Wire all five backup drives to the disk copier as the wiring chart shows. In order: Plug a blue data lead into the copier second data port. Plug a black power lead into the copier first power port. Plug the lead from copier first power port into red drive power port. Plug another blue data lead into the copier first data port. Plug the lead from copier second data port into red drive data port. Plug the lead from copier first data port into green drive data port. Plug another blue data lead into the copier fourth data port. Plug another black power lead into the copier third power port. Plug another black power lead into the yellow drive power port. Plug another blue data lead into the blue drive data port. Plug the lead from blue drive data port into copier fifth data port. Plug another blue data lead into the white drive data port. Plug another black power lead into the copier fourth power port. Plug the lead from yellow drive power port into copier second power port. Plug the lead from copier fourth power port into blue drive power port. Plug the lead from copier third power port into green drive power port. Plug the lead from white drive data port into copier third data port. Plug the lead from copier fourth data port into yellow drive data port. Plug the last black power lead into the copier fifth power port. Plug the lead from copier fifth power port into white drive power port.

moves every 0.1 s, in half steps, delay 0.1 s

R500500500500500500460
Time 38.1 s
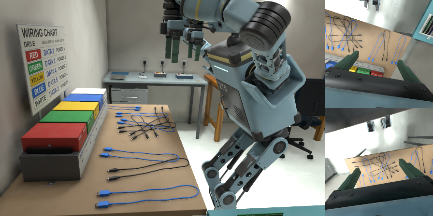C520 R539531522501600500515499401110e522491597 L508525445501600500516500401110e566494401

R493506509500500502460
R484514524499500504460
R469524546499500508460
R455534566498500512460
R447542577498500516471
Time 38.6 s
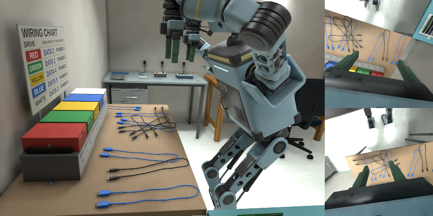C520 R534535529496600499515499401050e521494603 L508525445501600500516500401110e566494401

R445544580498500516500
R443544580498500516500e524546591
R443544580500500516500
R445542580500500516500
R445542580498500516500
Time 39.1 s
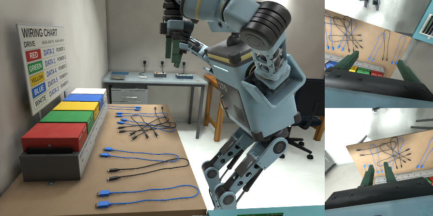C520 R519547551482598497515500401028e526507627 L508525445501600500516500401110e566494401

R445544580498500516500
R445544578500500516500
R445542578500500516500
R445542578498500516500
R443542580498500516500
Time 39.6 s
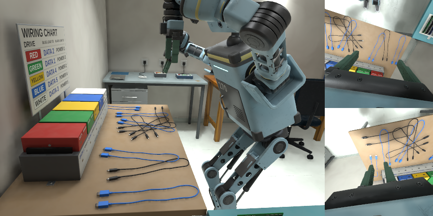C520 R503559574467594495515500401028e540523648 L508525445501600500516500401110e566494401

R443542580497500518500
R444540576497500518500
R446540575498500516500
R456534564498500512500
R467524545498500510500
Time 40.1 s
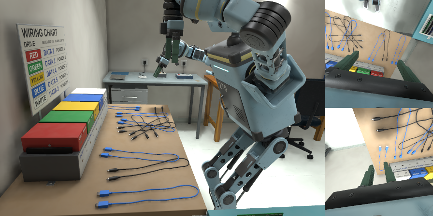C520 R489569593455589493516500401028e559534660 L508525445501600500516500401110e566494401

R480512525
R493504509
hold
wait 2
L500500502502500500500
L499502506504498501500
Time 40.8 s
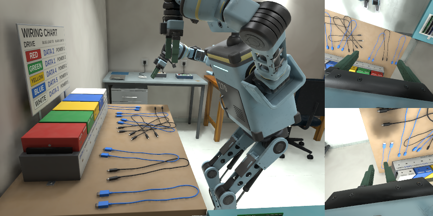C520 R485573600451587492516500401028e563536662 L508525445501600500516500401110e566494401

L500506514508494499500
L499508522514492500500
L498508528518490501500
L499506534524488500500
L500506540529484498500
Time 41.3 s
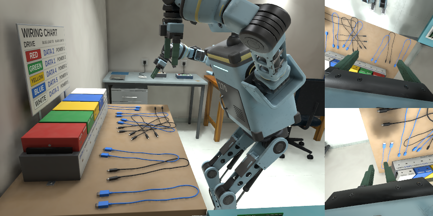C520 R485573600451587492516500401028e563536662 L507527449500600509521509403110e566496400

L501504547533480497500
L500500553537476494500e506514487
L501496557542474490500
L503488559544472489500
L503480561549468483500
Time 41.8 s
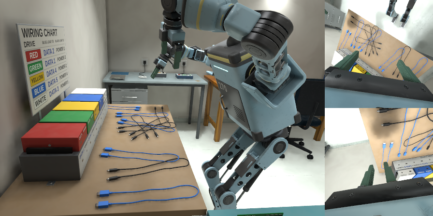C520 R485573600451587492516500401028e563536662 L507527463499591540541537417110e566501396

L501472559552464478500
L499462557555462472500
L498452550558460465500
L494442541561458459500
L489436533564458453500
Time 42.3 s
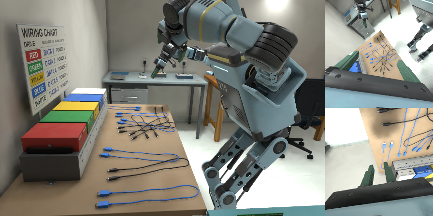C520 R485573600451587492516500401028e563536662 L507519478496562578574554461110e568508391

L485430520567458446500
L477428505568460440500
L469428489569462436500
L464432474572464430500
L456440459574466427500
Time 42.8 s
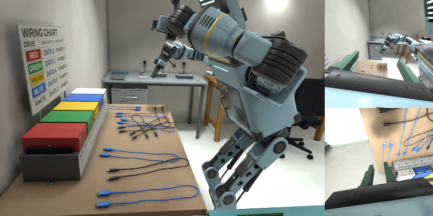C520 R485573600451587492516500401028e563536662 L502500482479512597597512520110e573517385

L450452444575468425500
L448468431575470423500
L446484421577472421500
L445502412579472421500
L450520407579474423500
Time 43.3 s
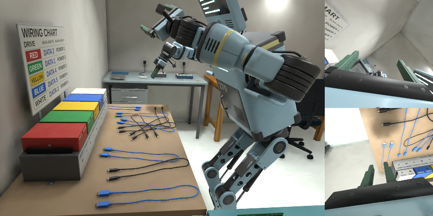C520 R485573600451587492516500401028e563536662 L489489466444475579566429524110e580525380

L454540404579474423500
L462558405577474425500e530520487
L472572409576472429500e536516489
L485582415573470433500
L496596420571468432500
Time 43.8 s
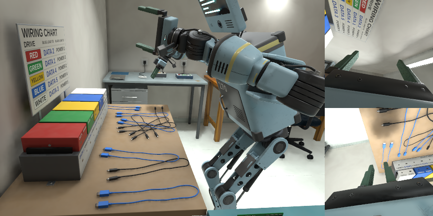C520 R485573600451587492516500401028e563536662 L478499443413481545507404473110e588532377

L507604426567468436500
L518608436562466441500
L527608442553464444500
L538610449547466445500
L546608454539466447500
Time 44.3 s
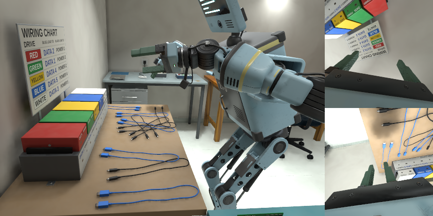C520 R485573600451587492516500401028e563536662 L481529422403523512478451416110e597535375

L553604462532466448500
L556594466528468452500
L559584473523472457500
L560574479520474461500
L559564483518476464500
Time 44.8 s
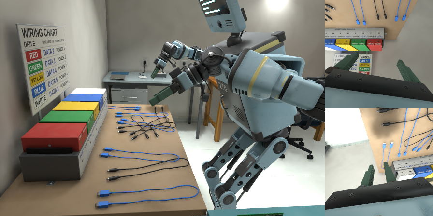C520 R485573600451587492516500401028e563536662 L496556412422563497493486401110e604537374

L555554486513478468500
L550546490511482471500
L544536493508484477500
L535528493507488481500
L527520496504490485500
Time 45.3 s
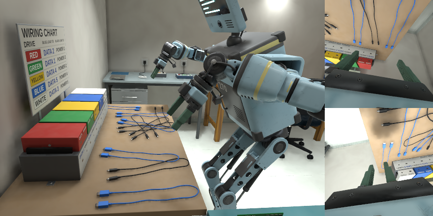C520 R485573600451587492516500401028e563536662 L511570408443582493510498401110e607537374

L519512497504494490500
L510506500
L504502499500498498500
hold
hold
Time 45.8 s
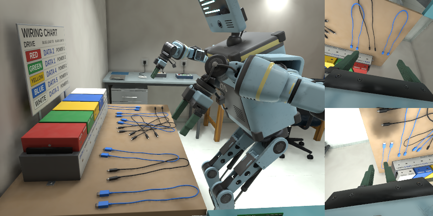C520 R485573600451587492516500401028e563536662 L515573407451587492516500401110e609537374

B501501500
B508506498
B520514494
B532521491
B540527489
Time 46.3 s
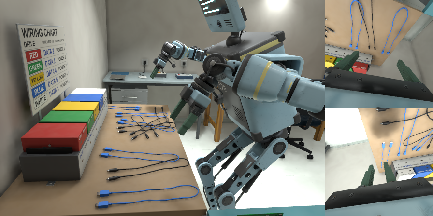C520 R483572599451587492515500401028e561536659 L512572406450586492515500401110e604537371

B543529489
B541528489
B535524490
R504500504500500502500 B526518492
B514510496
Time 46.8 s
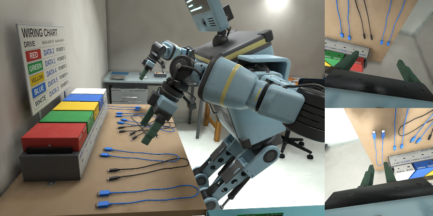C520 R466573585451587495511500401028e548536643 L487573391451587495511500401110e579537354

hold
hold
hold
hold
hold
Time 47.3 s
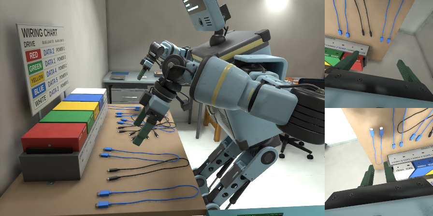C520 R464573584450586495510500401028e546536641 L484572390450587495510500401110e574537351

hold
hold
E500502
E500518
E500543
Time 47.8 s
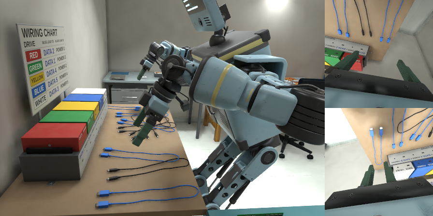C520 R464573584450586495510500401028e546536641 L483573390450587495510500401110e574537351

E500565
E500568
E500550
hold
hold
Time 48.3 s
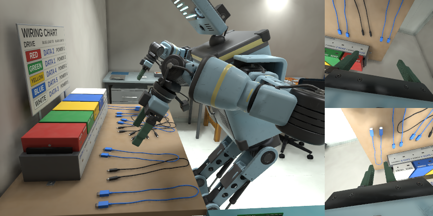C520 R463573584450586495510500401028e546536641 L483573390450587495510500401110e574537351

hold
hold
hold
hold
L491512511500500500460
L481524526500502500460
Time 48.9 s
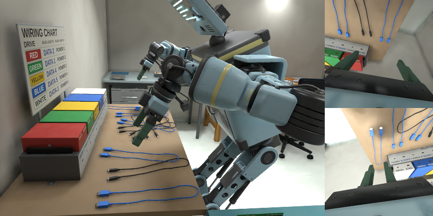C520 R463573584450586495510500401028e546536641 L483573390450587495510500401110e574537351

L468540543500504500460
L456552556500504500460
L451560563500506500460
L451562565500506500468
L453562568500506500500
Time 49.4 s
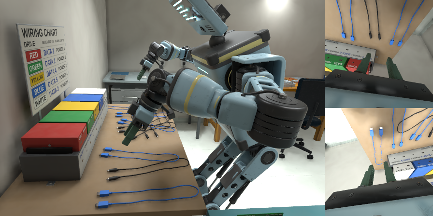C520 R463573584450587495510500401028e546536641 L473586403450587497506500400038e559541353

L451562567500506500500e420526532
L451560565500504500500e424528537
L451560567500504500500e426530541
L453562568500506500500
L451562565500506500500
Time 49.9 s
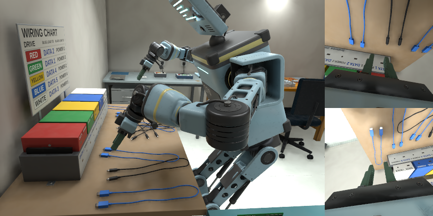C520 R463573584450587495510500401028e546536641 L461601420451587499502500400028e538549363

L453560564500506500500
L456554560500506500500
L467542545
L479528530500502500500
L490512515
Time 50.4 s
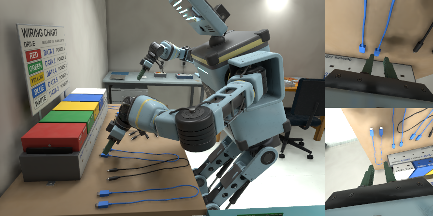C520 R463573584450587495510500401028e546536641 L448617437451587501497499400028e523558376

L498504504
hold
hold
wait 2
L500500500500502500500
L500502500
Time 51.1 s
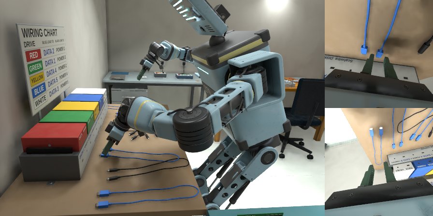C520 R463573584450586495510500401028e546536641 L448618438451587501497499400028e522559377

L498504500500504500500
L498504500500504500500
L500504498500504500500
L500504500500504500500
L500506500500504500500
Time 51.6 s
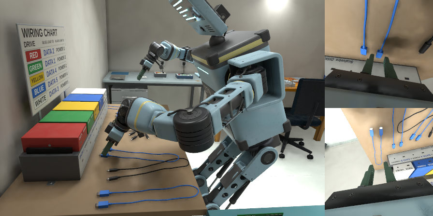C520 R463573584450586495510500401028e546536641 L447619438451587503494499400028e522559377

L500508500
L498510500500502500500e498496500
L498510500
L498508500
L498510500
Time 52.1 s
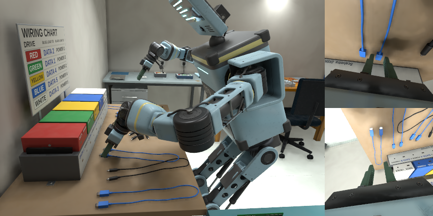C520 R463573584450587495510500401028e546536641 L447621438451587504491499400028e522559377

L498512500
L500512500
L500510500
L500500500
hold
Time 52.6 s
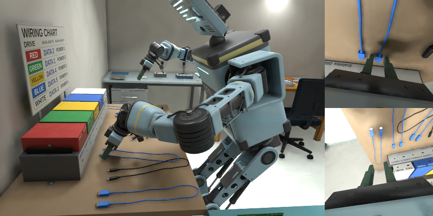C520 R464573584450586495510500401028e546536641 L447623438451587504491499400028e522560377

hold
hold
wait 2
L500500502500500500472
hold
hold
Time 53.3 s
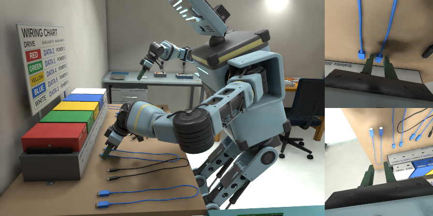C520 R463573584450586495510500401028e546536641 L447623438451587504491499400024e522560377

hold
L504492498
L512478499
L511464507500494500500
L500454520500484500500
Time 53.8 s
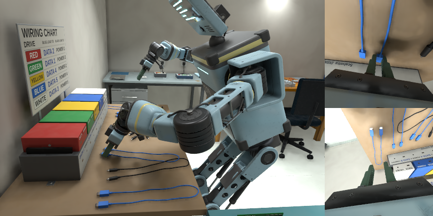C520 R463573584450586495510500401028e546536641 L448621438451587504491499400016e523560377

L483456530500478500500
L469468531500476500500
L464486522500482498500
L465496509500492500500
L474502499
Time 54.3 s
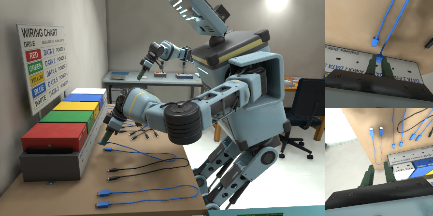C520 R463573584450587495510500401028e546536641 L443612444452587495508499400016e515558385

L488502499
hold
hold
L500500500500498500500
hold
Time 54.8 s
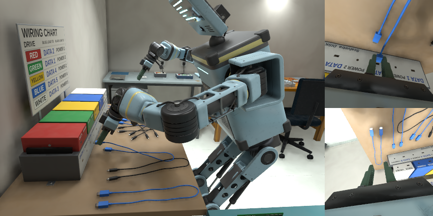C520 R463573584450586495510500401028e546536641 L440612444451587495509499400016e514558386

hold
hold
L498500500e496492502
L492500499
L488498497
L488498497
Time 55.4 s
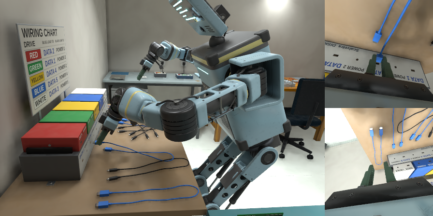C520 R464573584450586495510500401028e546537641 L439612444451587494510499400016e513557387

L490498499
L490500501
L488500499
L488500499
L484500498
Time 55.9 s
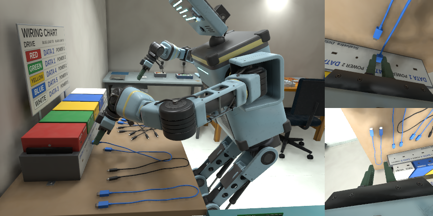C520 R464573584450586495510500401028e546537641 L436612444451587495510499400016e512557388

L482500498
L480500498
L478500498
L478500498
L474500497
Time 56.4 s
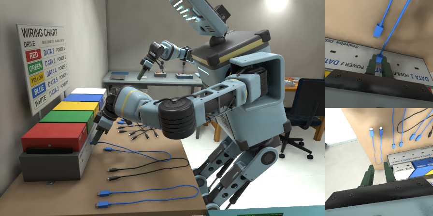C520 R464573584450586495510500401028e546537641 L435612444452588495510499400016e511557389

L472500497
L494504499500500500500
L494502499500500504500
hold
hold
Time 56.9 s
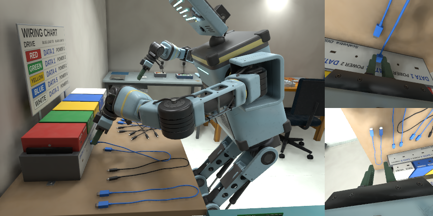C520 R463573584450586495510500401028e546537641 L435612444453588494509498400016e511557389

hold
hold
L498500500
L502500500500500504500
hold
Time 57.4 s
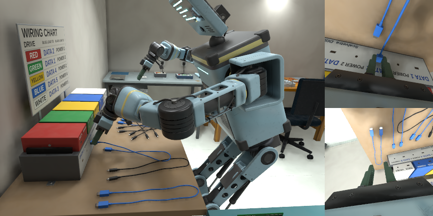C520 R464573584450586495510500401028e546537641 L435612444452588494509499400016e511557389

hold
hold
L502500500500500500512
hold
hold
hold
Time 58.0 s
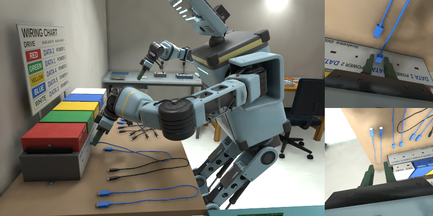C520 R463573584450586495510500401028e546537641 L435612444451587494509499400028e512557389

L506494501
L516480502
L533474489500498500495
L550478467500496498500
L560492448502492498500
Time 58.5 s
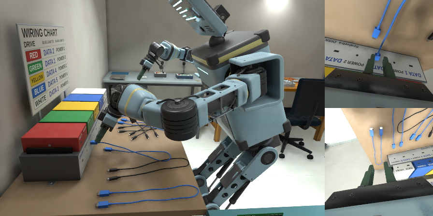C520 R463573584450586495510500401028e546537641 L440608442451587494510499401023e513556386

L563508434502490500500e557496437
L562520428500490500500e560496440
L560522426500490500500e566498442
L558524427500490500500e567500448
L549528431500492500500e565500456
